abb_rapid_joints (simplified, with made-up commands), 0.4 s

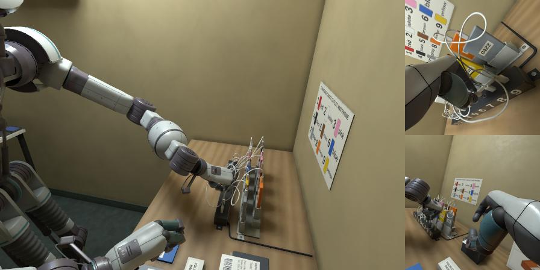R joints 36 89 -60 114 69 22 22, 582 -388 225, 49 52 -70, 76 15 64, 9, tips 24 37 133, 26 79 135, 8 54 93. L joints 69 15 -80 84 2 -83 54, 788 -30 94, 26 44 -86, -96 18 -20, 0, tips 20 -45 153, 26 -67 156, 9 -56 78. Torso joints 542. Base. Camera 613 -796 718, 9 90 -44, 100 -9 2
T_ROB_R: MoveAbsJ [36.3,88.9,-59.6,113.7,69.3,22.2,21.7], v10, fine, tool0;
T_ROB_R: g_MoveTo 9.4;
T_ROB_R: Set_thumb [23.9,37.1,133.3];
T_ROB_R: Set_index [26.0,79.5,134.9];
T_ROB_R: Set_middle [8.5,54.4,92.9];
T_ROB_L: MoveAbsJ [69.0,15.5,-80.0,84.4,2.0,-83.2,54.3], v10, fine, tool0;
T_ROB_L: g_MoveTo 0.0;
T_ROB_L: Set_thumb [20.1,-44.7,153.1];
T_ROB_L: Set_index [25.5,-66.7,155.7];
T_ROB_L: Set_middle [8.5,-55.8,78.4];
Set_torso [541.7];
Set_base [0.0,0.0,0.0];

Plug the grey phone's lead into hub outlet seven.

T_ROB_R: g_MoveTo 8.8;
T_ROB_R: Set_thumb [23.9,37.5,133.3];
T_ROB_R: Set_index [25.9,79.4,134.8];
T_ROB_R: Set_middle [8.4,54.0,93.4];
T_ROB_L: MoveAbsJ [68.9,15.6,-80.0,84.5,2.0,-83.1,54.4], v10, fine, tool0;
T_ROB_L: Set_thumb [22.0,-51.7,151.1];
T_ROB_L: Set_index [26.2,-56.7,152.7];
T_ROB_L: Set_middle [8.5,-55.8,79.4];
Set_base [0.1,0.0,0.0];
